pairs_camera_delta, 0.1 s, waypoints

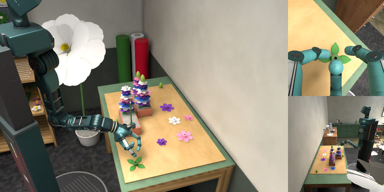R -46 286 1202, 56 83 -1, -74 50 -44, 32, tips 0 -22 144, 25 15 153, 19 -11 99. Base. Camera 1731, -1 -84 -55

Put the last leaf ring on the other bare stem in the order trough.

position x=-4 y=+27 z=+9 rotation rx=+0.1 ry=+1.1 rz=+0.1 grip=+1 thumb thumb_x=+0 thumb_y=-2 thumb_z=+0 index index_x=+0 index_y=+0 index_z=+0 middle middle_x=+0 middle_y=+0 middle_z=+1 | base forward=+0 left=+0 turn_left=+0.0
